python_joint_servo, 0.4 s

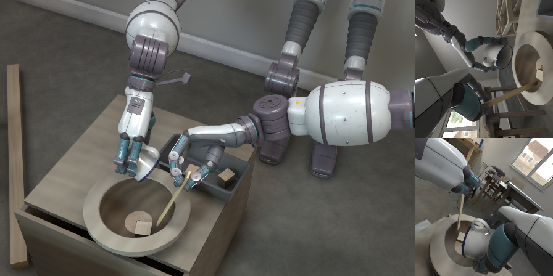R joints 38 39 -6 113 25 -62 17, 702 -371 546, 12 -3 -99, 99 5 12, 74, tips 22 10 153, 29 106 154, 6 104 155. L joints 104 19 -105 96 -35 -40 44, 780 -219 609, 91 -14 -39, 5 97 -24, 0, tips 22 -48 153, 30 -68 155, 6 -66 153. Torso joints 241. Camera 1464 14 1483, -68 -18 -71, -31 95 5
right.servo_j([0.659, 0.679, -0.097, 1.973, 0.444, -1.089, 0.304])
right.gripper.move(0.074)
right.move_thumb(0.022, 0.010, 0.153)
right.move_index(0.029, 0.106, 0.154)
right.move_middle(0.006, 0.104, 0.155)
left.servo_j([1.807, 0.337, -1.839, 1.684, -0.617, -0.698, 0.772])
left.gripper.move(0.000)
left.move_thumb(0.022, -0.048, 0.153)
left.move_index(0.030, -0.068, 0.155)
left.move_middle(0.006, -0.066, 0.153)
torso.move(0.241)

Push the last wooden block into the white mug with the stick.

right.servo_j([0.755, 0.682, -0.135, 1.799, 0.529, -0.942, 0.188])
right.gripper.move(0.060)
right.move_thumb(0.024, 0.039, 0.150)
right.move_index(0.030, 0.087, 0.153)
right.move_middle(0.006, 0.096, 0.154)
left.servo_j([1.733, 0.318, -1.825, 1.606, -0.731, -0.672, 0.838])
left.move_thumb(0.022, -0.069, 0.144)
left.move_index(0.029, -0.057, 0.151)
left.move_middle(0.006, -0.058, 0.149)
torso.move(0.242)
